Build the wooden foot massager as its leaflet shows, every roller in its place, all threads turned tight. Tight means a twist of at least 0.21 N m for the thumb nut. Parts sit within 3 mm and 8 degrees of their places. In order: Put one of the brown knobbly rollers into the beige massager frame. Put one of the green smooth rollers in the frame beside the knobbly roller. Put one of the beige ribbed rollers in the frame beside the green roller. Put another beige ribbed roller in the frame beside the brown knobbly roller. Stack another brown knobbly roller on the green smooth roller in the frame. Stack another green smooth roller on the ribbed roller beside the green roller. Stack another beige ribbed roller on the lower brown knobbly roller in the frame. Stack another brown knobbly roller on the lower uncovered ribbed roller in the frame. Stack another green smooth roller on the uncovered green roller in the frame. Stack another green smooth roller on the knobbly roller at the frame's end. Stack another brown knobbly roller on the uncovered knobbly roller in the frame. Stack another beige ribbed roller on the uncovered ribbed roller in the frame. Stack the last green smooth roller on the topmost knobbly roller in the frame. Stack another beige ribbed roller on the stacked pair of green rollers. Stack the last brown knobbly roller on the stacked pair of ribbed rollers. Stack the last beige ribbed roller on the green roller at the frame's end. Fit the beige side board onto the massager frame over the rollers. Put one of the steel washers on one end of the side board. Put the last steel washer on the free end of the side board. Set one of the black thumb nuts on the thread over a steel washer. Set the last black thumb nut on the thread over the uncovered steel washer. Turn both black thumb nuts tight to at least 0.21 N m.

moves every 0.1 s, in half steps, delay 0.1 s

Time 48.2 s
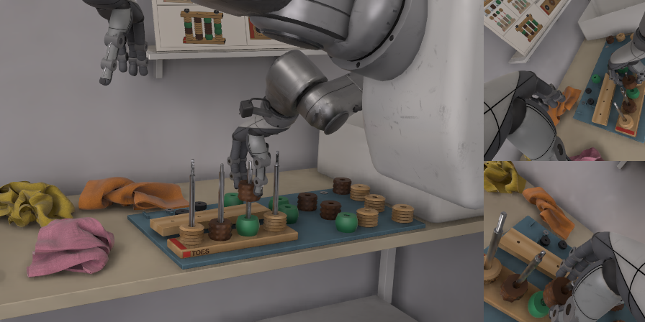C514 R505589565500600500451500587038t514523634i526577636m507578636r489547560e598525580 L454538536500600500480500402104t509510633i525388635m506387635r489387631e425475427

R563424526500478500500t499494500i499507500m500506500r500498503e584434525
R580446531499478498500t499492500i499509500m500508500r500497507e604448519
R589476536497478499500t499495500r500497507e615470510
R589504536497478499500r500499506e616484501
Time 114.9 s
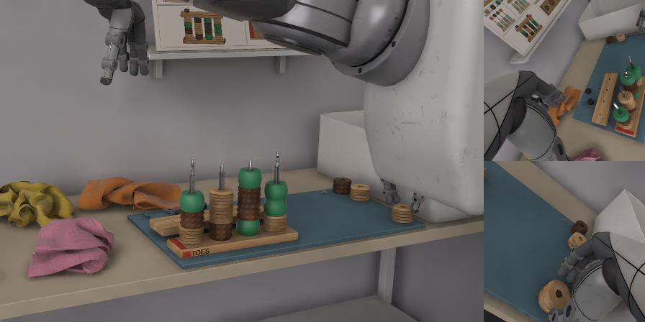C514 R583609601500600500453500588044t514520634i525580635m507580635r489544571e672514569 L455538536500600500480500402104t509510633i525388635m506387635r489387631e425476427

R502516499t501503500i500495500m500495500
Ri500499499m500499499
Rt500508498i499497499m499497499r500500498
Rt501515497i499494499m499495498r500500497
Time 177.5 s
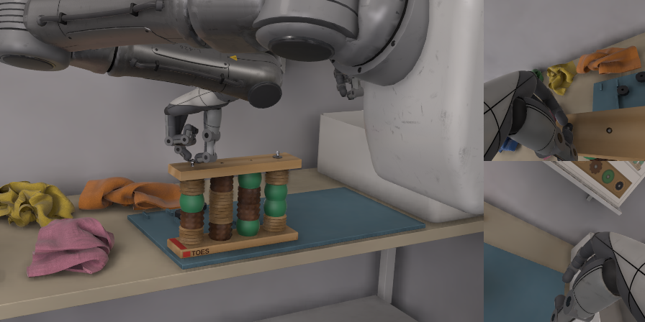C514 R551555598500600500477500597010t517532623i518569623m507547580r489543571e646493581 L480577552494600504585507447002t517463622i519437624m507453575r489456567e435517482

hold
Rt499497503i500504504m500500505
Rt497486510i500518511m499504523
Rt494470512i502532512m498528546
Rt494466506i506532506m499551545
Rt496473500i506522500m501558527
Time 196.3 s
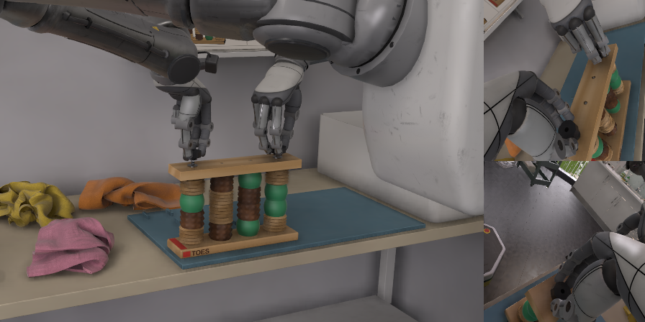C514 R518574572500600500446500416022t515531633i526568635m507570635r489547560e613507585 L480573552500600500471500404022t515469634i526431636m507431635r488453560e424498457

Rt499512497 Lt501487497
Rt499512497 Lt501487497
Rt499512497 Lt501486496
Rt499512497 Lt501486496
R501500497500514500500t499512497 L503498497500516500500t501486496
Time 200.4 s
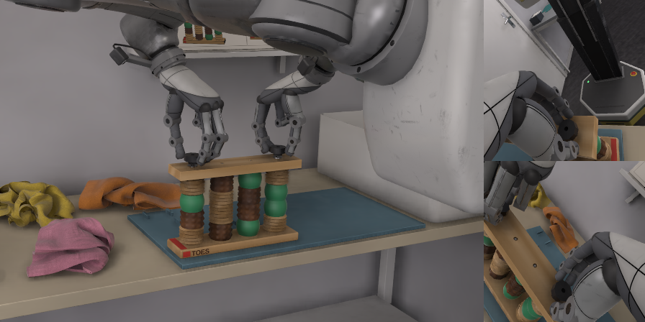C514 R517574571502600501417501555031t515527634i526573635m507575635r489547561e616496585 L480574552498600499408499540033t515474634i526424636m507425635r489454561e438499488

R504498498497402503500r500497507 L500498496504408498500i499500499r500502507
R502496499497412503500r500499506 L500496496502418499500r500501505
R500498496496424502500t500499501r500500504 L502498495501430497500e482470451
R497496499499442503500e330324417 L502498495501444497500r500500502
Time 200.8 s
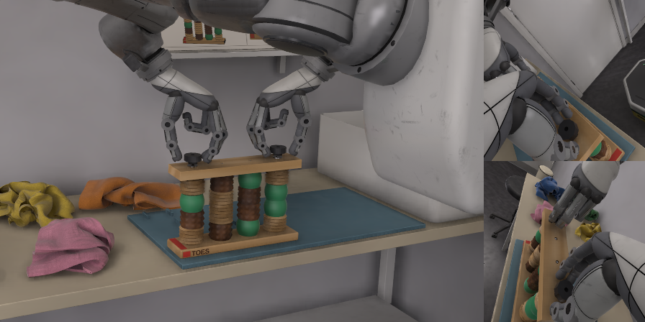C514 R518575571501600500401501489033t515526634i526575635m507575635r489543569e619481583 L480574552499600499403499478033t515474634i525424635m507425635r489457570e430494473

R496490510503458503500e337366413 L500498496502456499500
R499488509503462501500e396440444 L500500496503462501500
R506496500499458498500e455500486 L504498498503462501500
R511502500499456498500e482526508 L507498501500460500500
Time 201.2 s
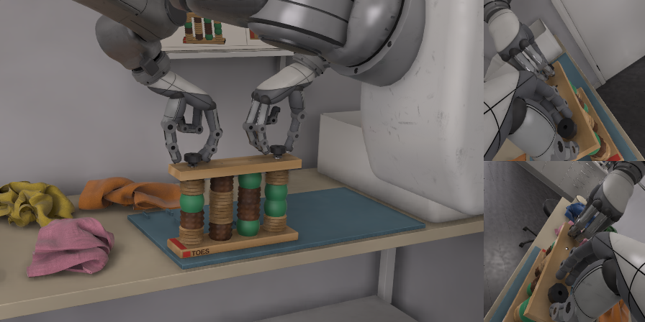C514 R517574571499600500410499457034t514525634i526575635m507575635r489543571e594456569 L479574551500600499415499448034t515474634i525424635m507424635r489457571e429487468

R507502501499452498500e481532510 L504498500500456500500
R504502498499448498500e470534506 L501500497501450502500
R500502496500446500500e467536505 L502500495502448499500
R498500496500442500500e472544510 L508500492502446499500
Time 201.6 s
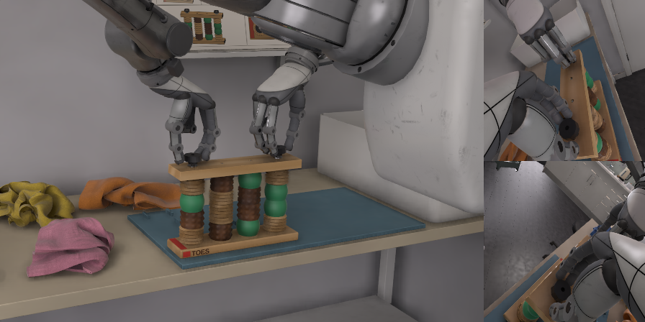C514 R518574572500600501430500428034t514525634i526575635m507575635r489543571e590460571 L480574552499600499436499423033t515474634i525424635m507424635r489457571e430479466

R499500498498424501500e469564515 L506502493500432500500
R500500500497408499500e464584517 L502500499500414500500
R501502502499398498500e456598514 L502500504503402501500
R501500502500392500500e448600507 L503498503503396501500
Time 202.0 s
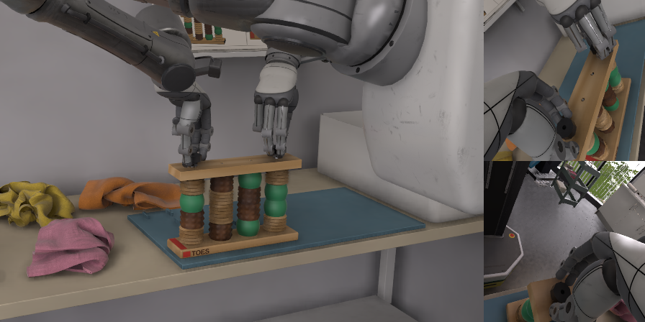C514 R518574572500600500481500402034t514525634i526575636m507575635r489543571e585471573 L480574551500600498483498401034t515474634i525424635m507424635r489457571e425492460

R501500502500388500500e441592494 L504498500503394501500
R500500500500388500500 L503496501501394502500
R499500498502388499500 L503498501499394503500e540530594
R498498494502390499500 L503500501499396503500
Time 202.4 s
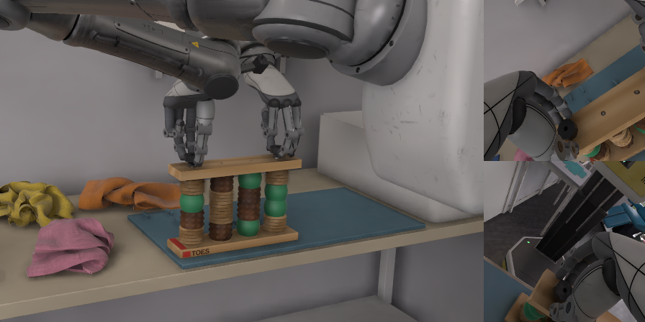C514 R518574573499600500557500418034t514525634i526575635m507575635r489543571e575486572 L481574552502600500555499417033t515474634i525424635m507424635r489457571e428502469

R498496494499422498500 L504498498500428504500
R498498496499466498500 L506498498497468503500
hold
hold
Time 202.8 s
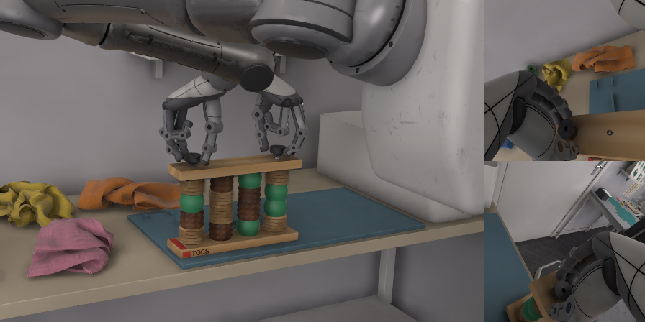C514 R517574572500600500587499451034t514525634i526575635m507575635r489543571e565484566 L481574552501600501584499446033t515474634i525424635m507424635r489457571e434506482

R503500497t500502500i499498500m500499500 L502500499t500499500
Rt501506500i499495500m500496500 L502502499499500503500t501495500i500503500m500504500
R503500497t501506500i500495500m500495500 Li500507500m500505500
Rt501506500i500495500m500495500 Lt501495500i500509500m500505500
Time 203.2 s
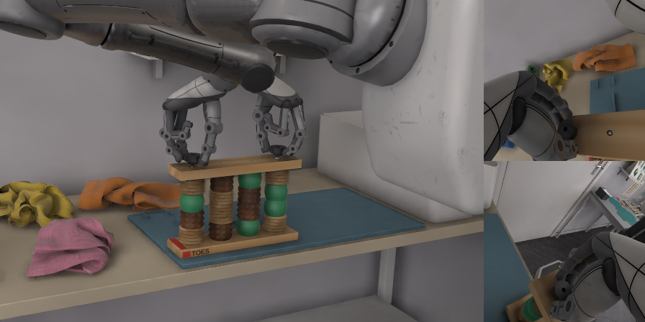C514 R517575572500600500587500450027t515529635i525572636m507573635r489543571e565485566 L480575552500600500584500447029t515471634i525426635m507427635r489457571e434506483

Rt500501500m500499500 Lt500501500i500504500m500505500
R504498498501506502500t500506498i500497499m500498499 L502498499500508500500t500498500i500500499m500501500
R504500498501542502500t501511497i499495498m499495498r500500497 L502498499500542500500t501492498i500502499m500503499r500500498e481484471
R504500498500580500500t501513496 L504498498500580500500t501486497i499504499m500504498r500500497
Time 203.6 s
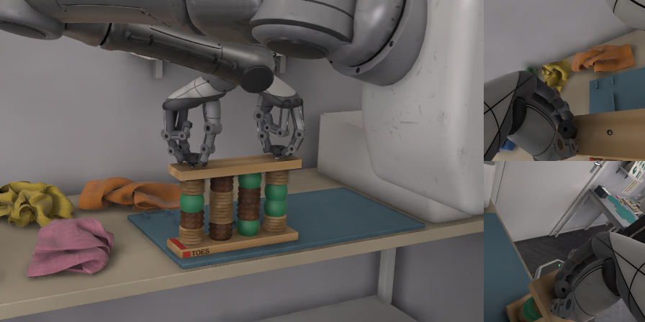C514 R517575572500600500585500447024t515531634i526570636m507572635r489543571e565484566 L480575552500600500582500442025t515470635i525430635m507429636r489457571e434506483

R504498498500602500500t501510497r500500497 L503498497500602500500t501489497r500500497
R506498498498606501500t501511497i499495499m500495498r500500497 L501498497500608500500t501489497i499504499m500505498r500500497e463474412
R506498498499606503500t501512497i499494498m500494498r500500497e582494539 L501498497502608499500t501488497i500505499m500506498r500500497
R506498498499604503500t501513496r500500497 L501498497501606497500t501487497r500500497
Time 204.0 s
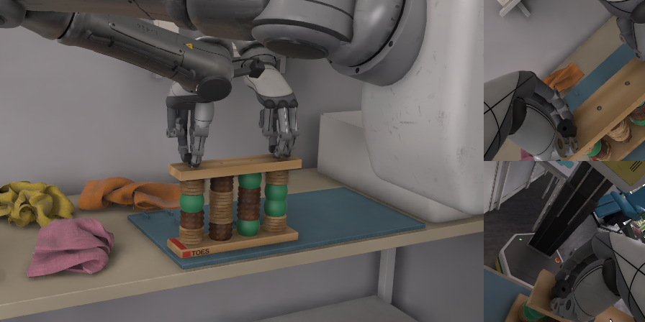C514 R517575572501600500529500404022t515532634i526570635m506571635r489544566e577487573 L480575552499600499524499403022t515469634i525430635m507429635r489456567e427501468

R506498498501604502500t501513496r500501497 L500498496501604497500t501487497r500499497
R506498498499600503500t501513496r500501497 L501498497501600497500t501488496i499506498r500499497e514412507
R506496498499578503500t500513496r500501497 L502498499501580497500t500488496r500499497
R504496498499554503500t500513497i499494499r500501498 L500496500501554497500t500488496r500499497
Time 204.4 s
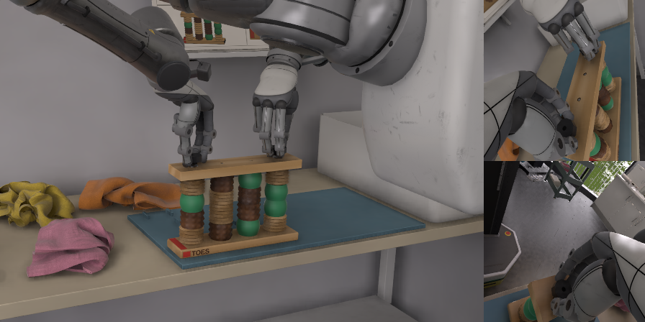C514 R518575572501600500459501409022t516532634i526570635m506571635r489545562e595482580 L480575551499600500454500411022t516468634i526430635m507429635r489455563e426489461

R504498498501542502500t500512497 L498496501500540500500t501488497i499505499e538424549
R503498497501538502500t500512497r500502499 L498498501501536502500t500488497r500499499e529456542
R503498497501538502500t500513496 L502498499501538502500t500488497r500499499
R503498497501546502500t500513497 L502498499499548503500t500489497i499507498
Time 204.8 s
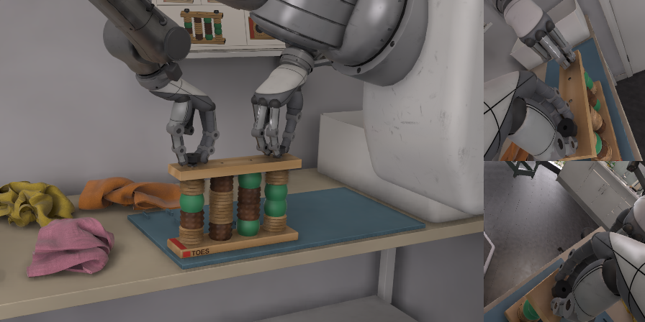C514 R518575572500600500433500426022t516532634i526569635m506571635r489546560e603479581 L480575552500600501430501429022t516468634i526430635m507429635r489454561e432474468

R502498495500566500500t500513497 L501498497496566502500t500488497m499507497
R502498495500582500500t500512497 L501498497498584501500t500488497
R502498495500594500500t500513496 L501496497499596498500t500489497e509578553
R502498495501600502500t500513496 L501496497499604498500t500488497m500506498
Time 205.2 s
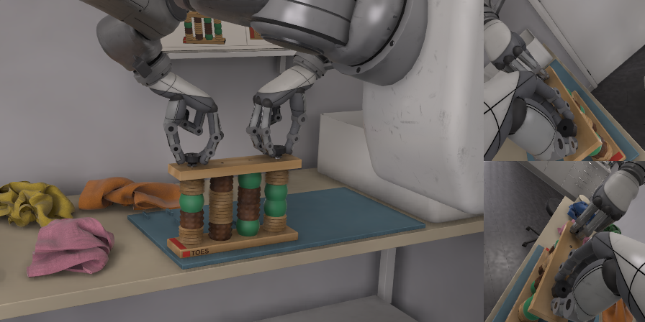C514 R518575572501600499406500467022t516532634i526569635m506571635r489547560e609474580 L480575552499600501404500471022t516468634i526430635m506430635r489454560e430487470

R502498495503606501500t500513496 L502498499498608501500t500488497e541544587
R500496496502606499500t500513496e437448468 L502498499498606501500t500488497
R498496496502606499500t500513496e441478479 L501496497499608503500t500488497
R498498496504604498500t500514496e456518499 L501498497499608503500t500488497
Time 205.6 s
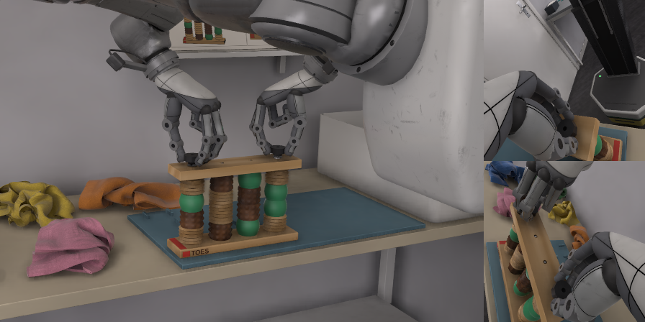C514 R517575572500600498409500541022t515531634i526569635m506570635r489547560e603462575 L480575552501600502410501544022t515468634i526431635m506430635r489454560e436496485

R502498495504604498500t500514496e451538503 L502498499497606503500t500487497e561508578
R504498494503606497500t500514496 L502498499497606503500t500487496i499505499
R502498495501606497500t500513496 L502496499499608503500t500487496e551502554
R500498494503598497500t499512497i498493498 L503496497499602503500t500488496
